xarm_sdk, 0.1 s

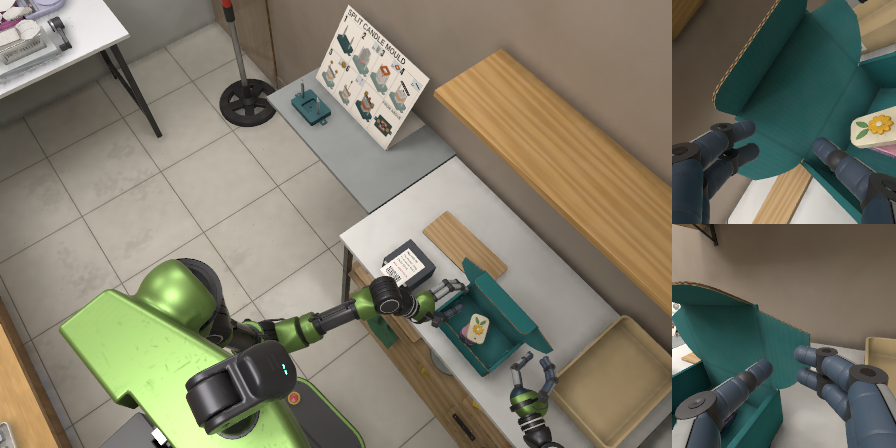R 627 -346 964, 92 37 -10, 38 -93 1, 20, tips 0 -19 145, 12 18 146, -12 18 147. L 620 -100 969, 87 -48 -16, -38 -40 -84, 50, tips 0 35 145, 12 -34 146, -12 -30 146. Base. Camera 74 -147 2271, 32 31 -90, 70 -72 1
right.set_servo_cartesian([626.8, -346.0, 963.7, 176.8, -84.1, 25.3])
right.set_gripper_position(137)
right.move_thumb(0.0, -19.2, 145.5)
right.move_index(11.5, 17.9, 146.2)
right.move_middle(-11.5, 18.4, 146.9)
left.set_servo_cartesian([619.9, -99.6, 969.2, -100.8, -31.7, -113.1])
left.set_gripper_position(336)
left.move_thumb(0.0, 35.2, 145.2)
left.move_index(11.5, -33.9, 146.4)
left.move_middle(-11.5, -29.7, 146.2)
base.move(0.0, 0.0, 0.0)

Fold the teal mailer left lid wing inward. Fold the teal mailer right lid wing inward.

right.set_servo_cartesian([633.4, -370.8, 971.5, 179.8, -86.3, 31.2])
right.set_gripper_position(138)
right.move_thumb(0.0, -19.4, 145.5)
right.move_index(11.5, 18.2, 146.3)
right.move_middle(-11.5, 18.4, 146.8)
left.set_servo_cartesian([637.7, -74.5, 968.2, -104.0, -48.8, -114.0])
left.set_gripper_position(349)
left.move_thumb(0.0, 35.4, 145.3)
left.move_index(11.5, -34.1, 146.6)
left.move_middle(-11.5, -33.0, 146.5)
base.move(-0.1, -0.2, 0.0)
